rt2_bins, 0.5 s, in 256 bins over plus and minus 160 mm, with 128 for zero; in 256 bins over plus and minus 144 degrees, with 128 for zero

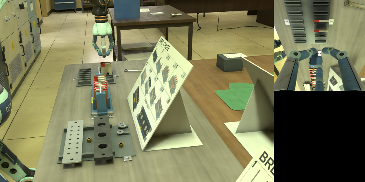R 482 221 148, 0 -1 -100, 86 -51 1, 20, tips 0 -18 146, 16 9 147, -15 9 147. Base. Camera 448 -1238 530, 12 92 -37, 99 -14 -3

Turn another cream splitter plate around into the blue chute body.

0 133 165 108 128 128 128 219 128 128 128 128 128 128 128 128 128 128 128 128
